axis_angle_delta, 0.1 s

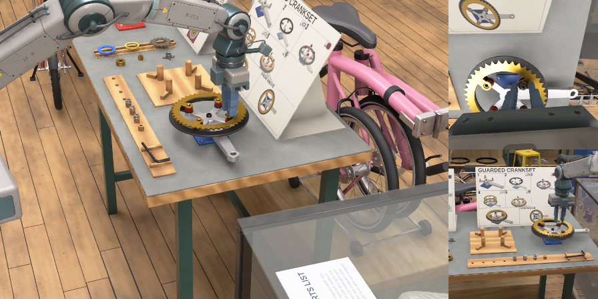R 695 -106 91, 0 0 -100, -6 -100 0, 22. Base. Camera -69 -1473 985, 40 74 -54, 88 -47 1

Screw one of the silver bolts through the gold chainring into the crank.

position: 0.0 0.0 0.0; rotation: -0.24 0.01 0.97 0.1; gripper: 0.0
